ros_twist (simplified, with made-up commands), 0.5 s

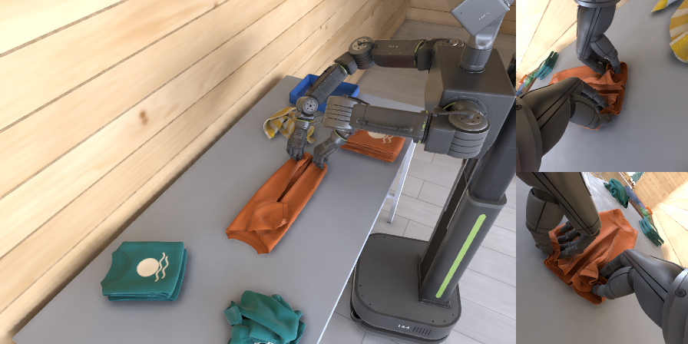R 520 -59 15, 0 1 -100, 16 99 1, 6, tips 13 30 105, 18 48 106, 3 48 105, -10 47 102, -23 47 92. L 433 -45 14, 1 0 -100, -86 -50 -1, 6, tips 12 -30 105, 18 -48 105, 4 -48 105, -11 -46 103, -23 -48 91. Base. Camera 334 1044 981, 23 -69 -68, -96 -27 -5

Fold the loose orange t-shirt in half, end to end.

right_twist: {linear: {x: 0.000, y: 0.005, z: 0.000}, angular: {x: 0.00, y: 0.00, z: 0.00}}
right_gripper: {position: 0.000}
right_thumb: {thumb_x: 0.001, thumb_y: 0.016, thumb_z: -0.004}
right_index: {index_x: -0.001, index_y: -0.005, index_z: -0.002}
right_middle: {middle_x: 0.000, middle_y: -0.006, middle_z: 0.000}
right_ring: {ring_x: 0.000, ring_y: -0.011, ring_z: 0.000}
right_little: {little_x: 0.000, little_y: -0.009, little_z: 0.000}
left_twist: {linear: {x: 0.001, y: 0.001, z: 0.000}, angular: {x: 0.00, y: 0.00, z: 0.00}}
left_gripper: {position: 0.000}
left_thumb: {thumb_x: 0.000, thumb_y: -0.004, thumb_z: 0.000}
left_index: {index_x: 0.000, index_y: 0.009, index_z: -0.001}
left_middle: {middle_x: 0.000, middle_y: 0.008, middle_z: -0.001}
left_ring: {ring_x: 0.000, ring_y: 0.010, ring_z: -0.001}
left_little: {little_x: 0.000, little_y: 0.012, little_z: 0.000}
cmd_vel: {linear: {x: 0.000, y: 0.000}, angular: {z: 0.000}}
